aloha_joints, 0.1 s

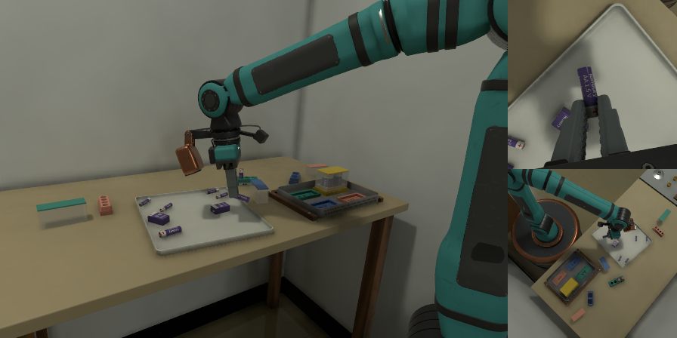R joints -38 -4 117 -4 75 -27, 464 294 79, -8 -14 -99, -91 41 1, 13. Camera -243 541 367, 88 -37 -29, -37 -93 6
[-0.659, -0.063, 2.040, -0.068, 1.310, -0.463, 0.12]

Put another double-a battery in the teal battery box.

[-0.562, -0.106, 2.056, 0.011, 1.178, -0.718, 0.05]
